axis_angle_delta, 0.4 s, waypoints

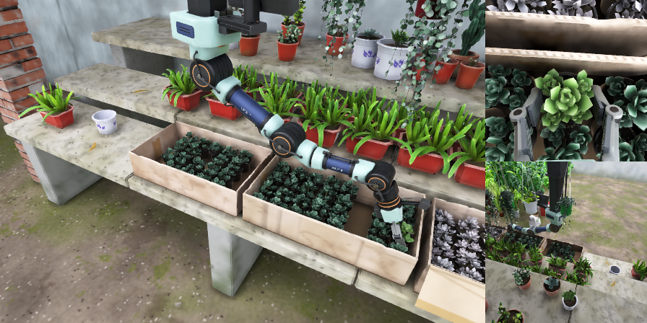R 696 214 85, 43 21 -88, 44 -90 0, 62. Base. Camera 875 -614 860, -61 53 -58, 65 76 0

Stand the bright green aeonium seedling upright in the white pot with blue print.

position: -0.7 -0.3 11.3; gripper: 5.8
